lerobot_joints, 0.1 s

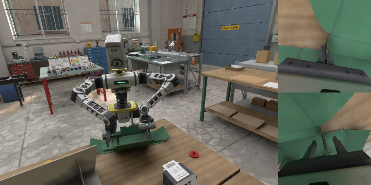R joints 93 18 -113 68 -70 78 -136, 498 -111 883, -19 0 -98, 2 -100 0, 55. L joints 99 29 -127 107 -128 55 -81, 497 124 865, 50 1 -87, 2 -100 0, 2. Torso joints 421. Base. Camera 1390 -75 1541, -93 16 -34, 19 98 -5
{"right_j1.pos": 92.8, "right_j2.pos": 18.1, "right_j3.pos": -113.4, "right_j4.pos": 68.0, "right_j5.pos": -70.5, "right_j6.pos": 78.0, "right_j7.pos": -136.0, "right_grip.pos": 50, "left_j1.pos": 99.2, "left_j2.pos": 28.5, "left_j3.pos": -127.3, "left_j4.pos": 107.0, "left_j5.pos": -128.0, "left_j6.pos": 55.2, "left_j7.pos": -81.3, "left_grip.pos": 2, "t1.pos": 421.4, "forward.pos": 0.0, "left.pos": 0.0, "turn_left.pos": 0.0}

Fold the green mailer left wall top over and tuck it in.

{"right_j1.pos": 90.9, "right_j2.pos": 17.9, "right_j3.pos": -113.9, "right_j4.pos": 67.8, "right_j5.pos": -71.5, "right_j6.pos": 76.3, "right_j7.pos": -135.8, "right_grip.pos": 13, "left_j1.pos": 98.8, "left_j2.pos": 28.4, "left_j3.pos": -127.4, "left_j4.pos": 106.9, "left_j5.pos": -128.5, "left_j6.pos": 55.2, "left_j7.pos": -80.9, "left_grip.pos": 0, "t1.pos": 421.2, "forward.pos": 0.0, "left.pos": -0.1, "turn_left.pos": 0.0}
